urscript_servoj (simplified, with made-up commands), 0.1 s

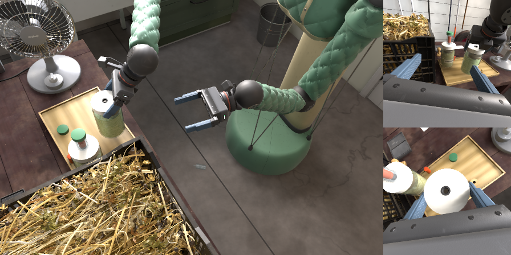R joints 73 13 -81 80 -144 86 82, 953 84 966, 58 -14 -80, -27 -96 -2, 87. L joints 6 -5 8 126 19 -52 152, 767 254 1015, 98 -14 -13, -16 -98 -14, 110. Torso joints 731. Base. Camera 1039 751 1771, -30 -48 -82, -90 44 6
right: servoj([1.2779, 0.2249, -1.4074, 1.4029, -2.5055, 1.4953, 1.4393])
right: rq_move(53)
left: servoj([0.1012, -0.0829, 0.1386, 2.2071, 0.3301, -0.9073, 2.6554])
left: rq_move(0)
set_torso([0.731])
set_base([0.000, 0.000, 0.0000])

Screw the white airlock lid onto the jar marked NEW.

right: servoj([1.2825, 0.1499, -1.4120, 1.3383, -2.5245, 1.5213, 1.4774])
right: rq_move(76)
left: servoj([0.0999, -0.0825, 0.1385, 2.2077, 0.3314, -0.9061, 2.6549])
set_base([0.000, 0.000, 0.0005])
